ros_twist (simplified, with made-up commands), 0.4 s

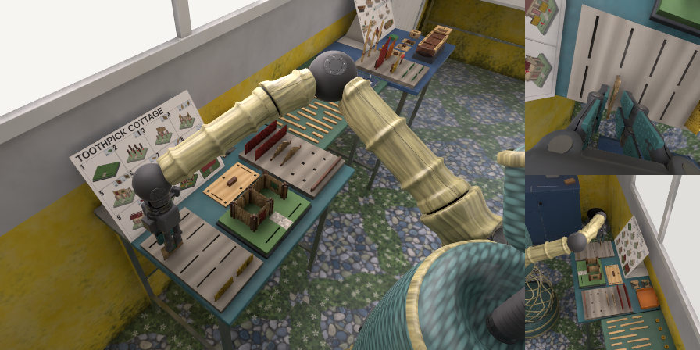R 715 146 85, 0 0 -100, -100 -9 0, 22. Camera 193 370 890, 45 -52 -72, -74 -68 3

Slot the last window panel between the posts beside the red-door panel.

twist: {linear: {x: -0.001, y: 0.001, z: -0.046}, angular: {x: 0.00, y: 0.00, z: 0.00}}
gripper: {position: 0.022}
